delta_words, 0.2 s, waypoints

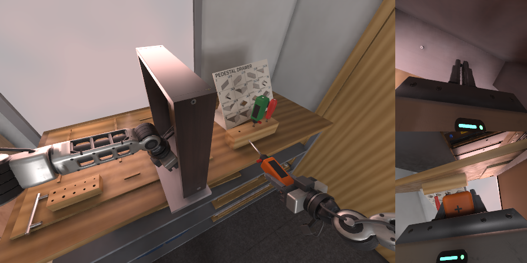R 259 441 282, -32 39 87, -94 0 -34, 42. L -86 482 356, 25 94 25, 62 4 -79, 6. Base. Camera 539, 0 66 75, 100 0 0

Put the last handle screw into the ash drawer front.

R up 1 tipaway 0 close 10 L down 4 tipaway 0 close 6 B500500500
